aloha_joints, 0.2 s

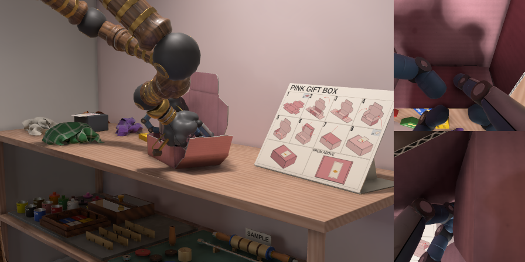R joints 49 49 -124 105 -9 -77 47, 650 -114 41, 73 -10 -68, 55 68 49, 2, tips 0 -9 176, 10 4 176, 0 13 179, -11 0 177. L joints 25 66 -111 89 56 -90 112, 623 117 53, 4 35 -94, -79 -57 -25, 13, tips 0 1 179, 34 0 132, 2 -31 137, -29 1 138. Torso joints 494. Base. Camera -323 -1514 373, 55 82 -15, 83 -55 0
[0.432, 1.144, -1.934, 1.549, 0.980, -1.566, 1.959, 0.07, 0.000, 0.001, 0.179, 0.034, 0.000, 0.132, 0.002, -0.031, 0.137, -0.029, 0.001, 0.138, 0.854, 0.850, -2.158, 1.838, -0.156, -1.336, 0.821, 0.01, 0.000, -0.009, 0.176, 0.010, 0.004, 0.176, 0.000, 0.013, 0.179, -0.011, 0.000, 0.177, 0.494, 0.000, 0.000, 0.000]

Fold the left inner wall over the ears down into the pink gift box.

[0.435, 1.149, -1.939, 1.551, 0.986, -1.562, 1.957, 0.07, 0.000, 0.001, 0.179, 0.034, 0.000, 0.132, 0.000, -0.034, 0.133, -0.033, 0.000, 0.134, 0.851, 0.844, -2.165, 1.814, -0.170, -1.328, 0.830, 0.00, 0.000, 0.008, 0.165, -0.014, -0.001, 0.159, 0.000, -0.018, 0.158, 0.016, 0.000, 0.158, 0.495, 0.000, 0.000, 0.001]
